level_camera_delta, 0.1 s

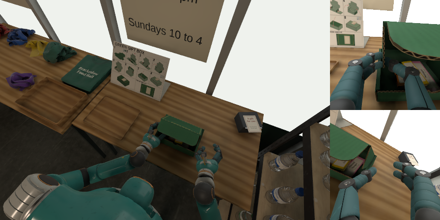R 222 728 271, 32 41 85, 89 -45 -11, 37, tips 0 -28 145, 12 27 147, -12 27 147. L -7 791 421, 45 25 86, 88 0 -47, 0, tips 0 4 143, 12 -12 146, -12 -11 145. Base. Camera 904, 1 83 56, 100 -2 0

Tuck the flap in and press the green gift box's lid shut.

R501475505487490486501t500500500i500499500m500500500 L500501501500500500500t500490494i500509496m500505499 B500500500
